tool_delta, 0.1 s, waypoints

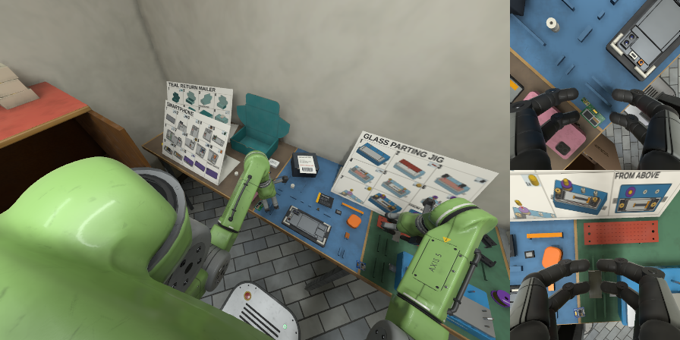R 496 586 222, 21 94 27, 83 -3 -56, 8, tips 18 -14 129, 18 10 128, -18 15 131, -18 -15 131. L 67 644 380, 25 97 7, 15 3 -99, 43, tips 18 29 131, 18 -29 131, -18 -29 131, -18 29 131. Base. Camera 696, 0 76 65, 100 0 0

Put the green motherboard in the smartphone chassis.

R501500500500500501499t500501502i500500501m500495497r500505497 L488476503483507541501t500500500i500500500m500500500r500500500 B500500500
